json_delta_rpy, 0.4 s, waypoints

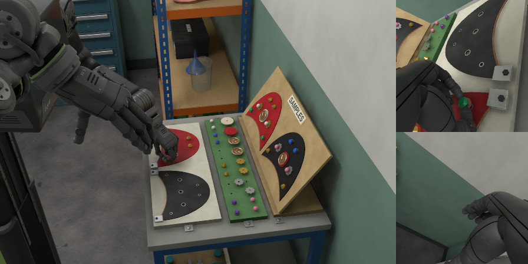R 364 -389 546, 0 0 -100, 100 0 0, 81, tips 13 -10 103, 18 89 104, 3 90 105, -11 90 102, -24 88 86. L 340 190 9, 0 0 -100, -84 55 0, 5, tips 14 -25 91, 15 -50 91, 6 -36 60, -8 -34 53, -18 -33 48. Base. Camera 517 -872 923, -5 80 -60, 100 5 -2

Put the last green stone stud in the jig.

{"right": {"position": {"x": 0.0, "y": 0.1, "z": 0.0}}, "left": {"position": {"x": 0.2, "y": 0.4, "z": -4.3}, "grip": 0.04, "thumb": {"thumb_x": 0.0, "thumb_y": -1.3, "thumb_z": -0.5}, "index": {"index_x": 0.0, "index_y": 1.1, "index_z": -0.8}, "middle": {"middle_x": -0.1, "middle_y": -0.2, "middle_z": 0.4}, "ring": {"ring_x": 0.0, "ring_y": -0.1, "ring_z": -0.1}, "little": {"little_x": 0.1, "little_y": 0.0, "little_z": 0.4}}, "base": {"forward": 0.0, "left": 0.1, "turn_left": 0.0}}
